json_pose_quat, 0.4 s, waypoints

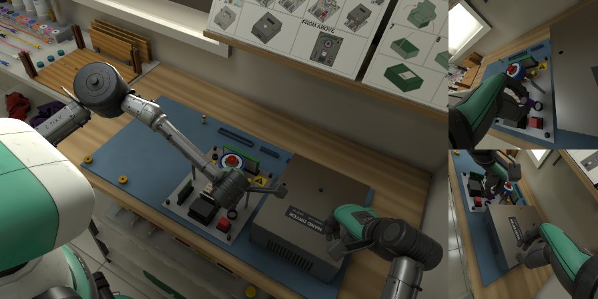R 577 -272 169, 0 0 -100, 49 87 0, 11, tips 15 34 125, 24 60 126, 6 60 125, -10 40 66, -21 39 59. L 510 -21 91, 0 0 -100, -66 -75 0, 14, tips 15 -31 124, 24 -61 125, 7 -61 125, -10 -42 56, -22 -42 51. Base. Camera 174 -356 811, 44 50 -75, 78 -63 4
{"right": {"position": [0.577, -0.272, 0.169], "rotation": [0.001, 0.254, 0.967, -0.002], "gripper": 0.011, "thumb": [0.015, 0.034, 0.125], "index": [0.024, 0.060, 0.126], "middle": [0.006, 0.060, 0.125], "ring": [-0.010, 0.040, 0.066], "little": [-0.021, 0.039, 0.059]}, "left": {"position": [0.510, -0.021, 0.091], "rotation": [0.001, -0.936, 0.352, 0.001], "gripper": 0.014, "thumb": [0.015, -0.031, 0.124], "index": [0.024, -0.061, 0.125], "middle": [0.007, -0.061, 0.125], "ring": [-0.010, -0.042, 0.056], "little": [-0.022, -0.042, 0.051]}, "base": [0.000, 0.000, 0.000]}

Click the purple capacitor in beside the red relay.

{"right": {"position": [0.577, -0.271, 0.169], "thumb": [0.015, 0.033, 0.124], "index": [0.024, 0.061, 0.125], "middle": [0.006, 0.059, 0.125], "little": [-0.021, 0.040, 0.059]}, "left": {"position": [0.509, -0.022, 0.070], "rotation": [0.000, -0.938, 0.346, 0.004], "gripper": 0.000, "thumb": [0.015, -0.044, 0.120], "index": [0.022, -0.054, 0.123], "middle": [0.006, -0.054, 0.122], "ring": [-0.010, -0.042, 0.057], "little": [-0.021, -0.042, 0.051]}}
